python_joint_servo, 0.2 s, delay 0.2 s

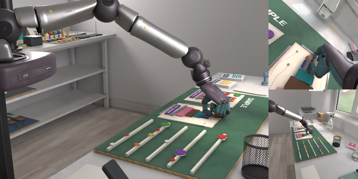R joints -44 82 -36 47 22 34 36, 695 324 764, -12 2 -99, 98 -13 -12, 6, tips 17 30 106, 18 60 108, 6 43 70, -10 41 62, -21 40 57. Torso joints 692. Camera 871 -883 1216, -36 89 -28, 93 37 -1
arm.servo_j([-0.769, 1.430, -0.626, 0.819, 0.390, 0.591, 0.624])
arm.gripper.move(0.006)
arm.move_thumb(0.017, 0.030, 0.106)
arm.move_index(0.018, 0.060, 0.108)
arm.move_middle(0.006, 0.043, 0.070)
arm.move_ring(-0.010, 0.041, 0.062)
arm.move_little(-0.021, 0.040, 0.057)
torso.move(0.692)

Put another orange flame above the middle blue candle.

arm.servo_j([-0.768, 1.419, -0.625, 0.819, 0.388, 0.609, 0.618])
arm.gripper.move(0.008)
arm.move_thumb(0.017, 0.028, 0.107)
arm.move_index(0.018, 0.062, 0.108)
